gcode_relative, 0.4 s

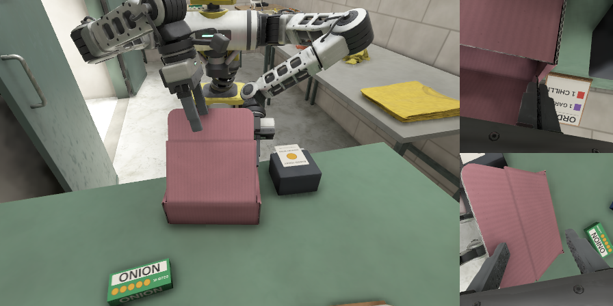R 521 -2 280, 12 21 -97, 99 -3 12, 75. L 478 123 115, 83 -1 -55, 2 100 2, 2. Base. Camera 968 77 537, -78 -3 -62, -2 100 -2

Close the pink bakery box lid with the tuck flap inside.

T1 G91 G1 X-33.1 Y5.7 Z-53.0 A-0.3 B3.5 C1.3 S74.6
T2 G91 G1 X0.3 Y-0.3 Z0.1 A0.0 B0.0 C0.0 S0.0
